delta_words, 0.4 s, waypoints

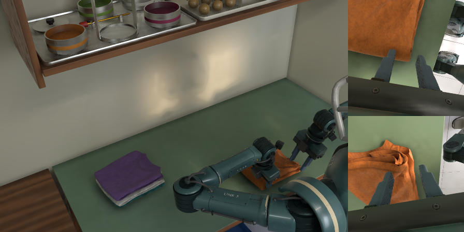R 427 1025 1068, -30 95 1, 51 17 -84, 45. L 284 1024 984, 15 95 27, 50 16 -85, 37. Base. Camera 1075, -2 59 80, 100 4 0

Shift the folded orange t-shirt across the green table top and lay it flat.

R down 26 away 3 L left 2 down 27 away 3 tipaway 0 open 1 B500500500
